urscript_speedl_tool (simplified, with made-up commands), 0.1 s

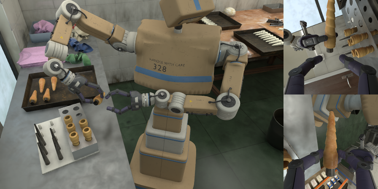R -200 641 752, 68 73 3, 72 -68 15, 25, tips 0 -21 145, 0 21 146. L -143 630 713, -100 6 -4, 7 96 -28, 36, tips 0 27 146, 0 -26 146. Base. Camera 863, 0 63 77, 100 0 0

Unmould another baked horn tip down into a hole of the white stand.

right: speedl(in_tool([-0.002, 0.003, -0.004, 0.00, 0.00, 0.00]), a=5)
right: rq_move(233)
right: set_thumb([0.000, 0.000, 0.000])
right: set_index([0.000, 0.000, 0.000])
left: speedl(in_tool([0.003, -0.002, 0.001, 0.00, 0.00, 0.00]), a=5)
left: rq_move(181)
left: set_thumb([0.000, 0.000, 0.000])
left: set_index([0.000, 0.000, 0.000])
set_base([0.000, 0.000, 0.00])
